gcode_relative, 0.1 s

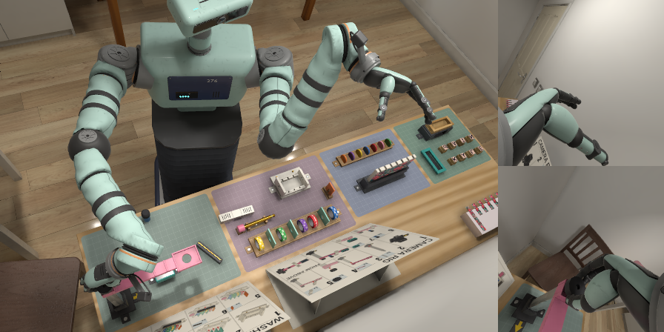R 657 -257 258, 1 -2 -100, 5 -100 2, 28, tips 13 19 104, 17 60 105, 3 59 105. L 492 349 659, 99 -6 -12, -6 -100 -3, 81, tips 13 10 103, 18 -89 104, 3 -89 105. Base. Camera 854 -74 1172, -46 19 -87, 13 98 14

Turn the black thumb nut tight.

T1 G91 G1 X-0.1 Y-0.2 Z-0.4 A0.0 B0.0 C4.6 S15.2
T1 M100 (thumb) -0.4 -6.2 1.0
T1 M100 (index) -0.1 4.1 0.5
T1 M100 (middle) -0.3 2.1 0.5
